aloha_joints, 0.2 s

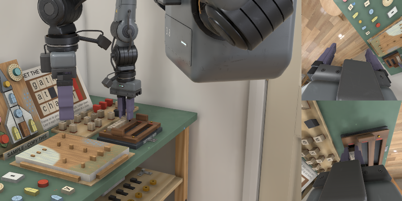R joints -18 117 -64 119 -5 -3 -130, 119 -570 53, 0 0 -100, -78 63 0, 19. L joints 138 -7 -122 119 -35 26 -146, 318 -46 268, 0 0 -100, 0 -100 0, 94. Torso joints 591. Base. Camera 319 927 587, -18 -94 -31, -98 19 0
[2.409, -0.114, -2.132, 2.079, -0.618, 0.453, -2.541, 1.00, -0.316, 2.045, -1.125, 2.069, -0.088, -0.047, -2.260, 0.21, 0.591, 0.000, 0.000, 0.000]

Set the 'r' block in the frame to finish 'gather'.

[2.409, -0.114, -2.132, 2.079, -0.618, 0.453, -2.541, 1.00, -0.320, 2.029, -1.117, 2.062, -0.094, -0.055, -2.263, 0.00, 0.591, 0.000, 0.000, 0.000]
